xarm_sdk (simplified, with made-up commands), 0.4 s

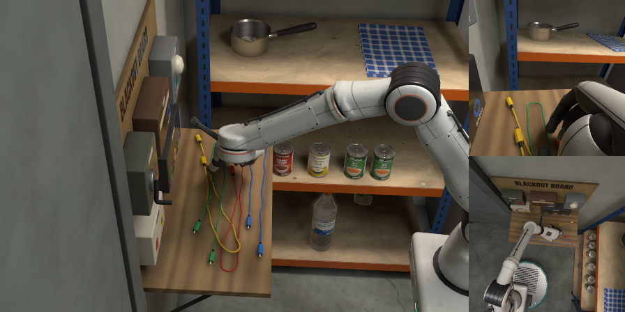R 702 -263 40, 41 -19 -89, -39 -92 1, 11, tips 24 44 155, 25 90 157, 9 62 106, -15 57 94, -30 56 85. Base. Camera 492 1005 1160, 10 -75 -65, -99 -14 1
arm.set_servo_cartesian([702.0, -262.6, 40.2, 179.2, -26.9, -22.5])
arm.set_gripper_position(68)
arm.move_thumb(24.2, 43.5, 154.9)
arm.move_index(25.0, 89.8, 156.7)
arm.move_middle(8.8, 61.6, 105.7)
arm.move_ring(-14.5, 56.8, 93.9)
arm.move_little(-30.0, 55.6, 84.6)
base.move(0.0, 0.0, 0.0)

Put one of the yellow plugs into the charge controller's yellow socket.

arm.set_servo_cartesian([700.7, -267.2, 37.8, 179.9, -28.2, -30.7])
arm.set_gripper_position(67)
arm.move_thumb(24.1, 42.7, 155.0)
arm.move_index(24.1, 89.1, 157.0)
arm.move_middle(8.7, 62.2, 105.7)
arm.move_ring(-14.7, 56.9, 94.0)
arm.move_little(-30.1, 55.7, 84.4)
base.move(-0.1, -0.1, 0.0)
